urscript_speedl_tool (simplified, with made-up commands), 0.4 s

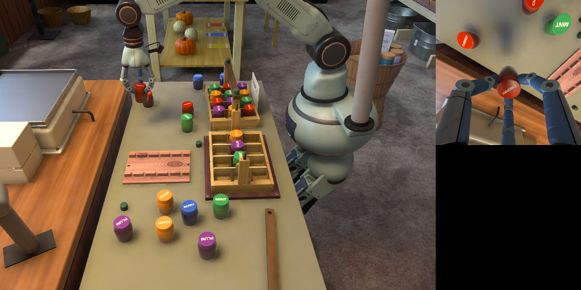R -258 562 1013, -1 100 0, 12 0 -99, 34, tips 0 -24 146, 22 13 146, -22 13 146. Base. Camera 715, 1 63 78, 100 -1 0

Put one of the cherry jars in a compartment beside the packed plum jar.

speedl(in_tool([0.192, 0.126, -0.061, -0.01, 0.01, 0.63]), a=5)
rq_move(221)
set_thumb([0.000, 0.000, 0.000])
set_index([-0.003, 0.000, 0.000])
set_middle([0.000, 0.000, 0.000])
set_base([0.000, 0.000, 0.000])
